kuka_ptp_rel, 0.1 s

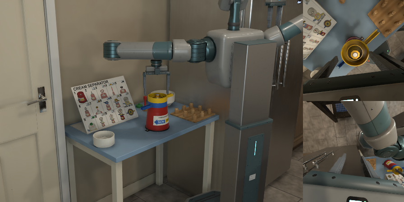R joints 51 135 2 131 154 -108 31, 132 -396 618, 0 0 -100, 0 100 0, 60. L joints 91 61 -101 140 -98 82 58, 400 272 224, 0 -1 -100, -37 -93 1, 128. Torso joints 786. Base. Camera -1439 1389 883, 82 -48 -32, -51 -86 0

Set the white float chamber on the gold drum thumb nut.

L: PTP_REL {A1 0.01, A2 4.04, A3 0.17, A4 -0.27, A5 0.16, A6 0.34, A7 -6.37}
